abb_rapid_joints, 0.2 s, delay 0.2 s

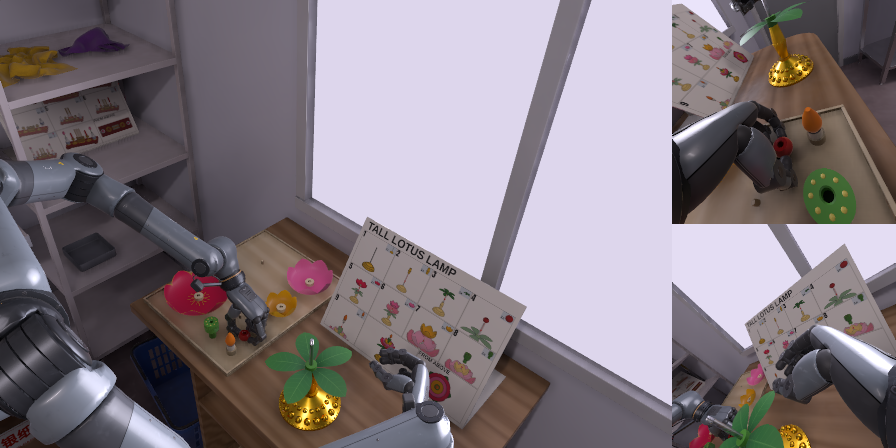R joints 20 36 11 65 108 -76 -2, 603 -316 187, -10 96 -24, 99 10 0, 12, tips 17 32 123, 25 61 124, 6 61 124, -13 40 67. L joints 51 45 -82 92 85 -31 -11, 502 31 5, -21 -9 -97, -45 89 2, 13, tips 18 -25 106, 26 -64 108, 6 -44 73, -13 -40 65. Torso joints 761. Base. Camera 66 -761 1034, 53 60 -60, 77 -64 5
T_ROB_R: MoveAbsJ [19.8,36.3,10.6,65.2,107.9,-75.9,-1.7], vmax, fine, tool0;
T_ROB_R: g_MoveTo 12.1;
T_ROB_R: Set_thumb [16.6,32.3,123.1];
T_ROB_R: Set_index [24.8,61.3,124.4];
T_ROB_R: Set_middle [5.6,60.7,124.5];
T_ROB_R: Set_ring [-13.1,40.4,66.7];
T_ROB_L: MoveAbsJ [51.4,44.7,-81.9,92.0,85.1,-30.9,-11.3], vmax, fine, tool0;
T_ROB_L: g_MoveTo 13.0;
T_ROB_L: Set_thumb [18.1,-24.6,106.2];
T_ROB_L: Set_index [25.5,-64.1,108.0];
T_ROB_L: Set_middle [5.6,-44.0,73.4];
T_ROB_L: Set_ring [-13.1,-39.9,65.1];
Set_torso [760.6];
Set_base [0.0,0.0,0.0];

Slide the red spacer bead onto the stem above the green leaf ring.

T_ROB_R: MoveAbsJ [19.7,36.3,10.6,65.4,107.9,-75.9,-1.6], vmax, fine, tool0;
T_ROB_R: Set_thumb [16.5,32.1,123.1];
T_ROB_R: Set_index [24.3,60.8,124.8];
T_ROB_R: Set_middle [5.6,60.9,124.6];
T_ROB_R: Set_ring [-13.1,40.4,66.0];
T_ROB_L: MoveAbsJ [51.4,45.3,-81.7,93.1,84.9,-31.0,-10.8], vmax, fine, tool0;
T_ROB_L: g_MoveTo 0.0;
T_ROB_L: Set_thumb [18.1,-30.1,106.3];
T_ROB_L: Set_index [25.6,-57.1,106.0];
T_ROB_L: Set_middle [5.6,-44.0,69.6];
T_ROB_L: Set_ring [-13.1,-39.9,61.0];
Set_base [-0.1,0.0,0.0];
